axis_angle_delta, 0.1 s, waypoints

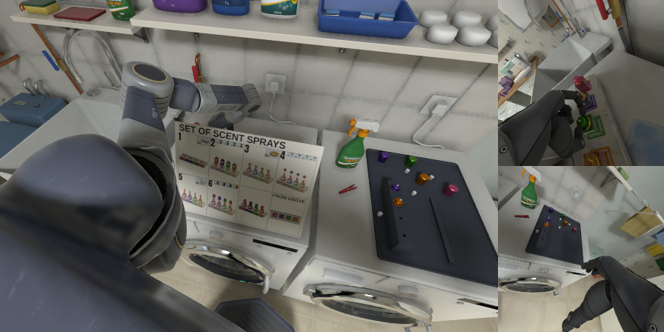R 344 -342 255, 0 0 -100, 100 0 0, 96, tips 15 -12 123, 21 106 124, 4 106 125, -13 107 122, -28 104 102. L 498 511 81, 0 0 -100, 37 -93 0, 5, tips 9 -33 107, 28 -60 109, 7 -45 69, -10 -41 62, -22 -41 55. Base. Head 39 52. Camera 91 47 677, 48 39 -79, 63 -78 0

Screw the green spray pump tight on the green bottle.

right position: 0.0 -0.1 0.0; thumb: 0.0 0.0 0.0
left position: -0.1 0.0 0.0; rotation: 0.03 0.00 -1.00 0.7; gripper: 1.3; thumb: 0.6 0.5 -0.1; index: -0.5 -0.7 -0.1; middle: 0.0 0.0 -0.1; ring: 0.0 0.0 0.0; little: 0.1 0.0 -0.1
base: 0.0 0.0 0.0
head: -0.2 0.0
